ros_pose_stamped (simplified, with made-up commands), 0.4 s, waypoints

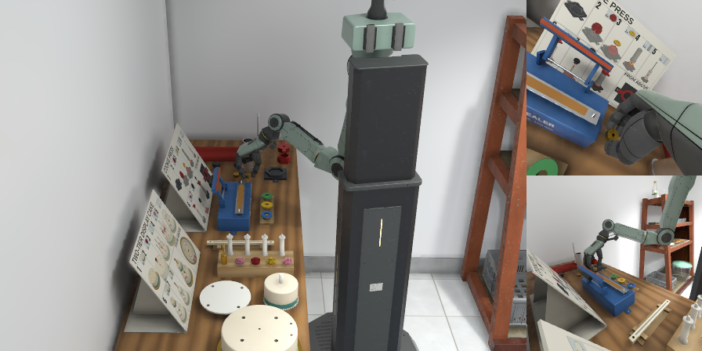R 413 396 87, 0 0 -100, 28 96 0, 16, tips 18 38 148, 31 74 150, 8 74 149, -13 51 68. Base. Camera -1984 664 1388, 87 -12 -48, -14 -99 0
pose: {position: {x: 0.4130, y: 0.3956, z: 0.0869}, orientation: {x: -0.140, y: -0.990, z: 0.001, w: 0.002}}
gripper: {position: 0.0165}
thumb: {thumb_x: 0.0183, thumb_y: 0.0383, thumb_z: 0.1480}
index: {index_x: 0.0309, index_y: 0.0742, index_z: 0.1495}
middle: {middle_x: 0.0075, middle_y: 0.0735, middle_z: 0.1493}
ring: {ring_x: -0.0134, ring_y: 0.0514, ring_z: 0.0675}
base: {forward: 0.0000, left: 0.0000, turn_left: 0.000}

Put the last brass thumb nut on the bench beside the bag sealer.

pose: {position: {x: 0.4559, y: 0.3644, z: 0.0379}, orientation: {x: -0.126, y: -0.992, z: 0.001, w: 0.001}}
gripper: {position: 0.0011}
thumb: {thumb_x: 0.0213, thumb_y: 0.0632, thumb_z: 0.1390}
index: {index_x: 0.0289, index_y: 0.0616, index_z: 0.1451}
middle: {middle_x: 0.0075, middle_y: 0.0610, middle_z: 0.1438}
ring: {ring_x: -0.0133, ring_y: 0.0507, ring_z: 0.0680}
base: {forward: -0.0001, left: 0.0000, turn_left: 0.000}
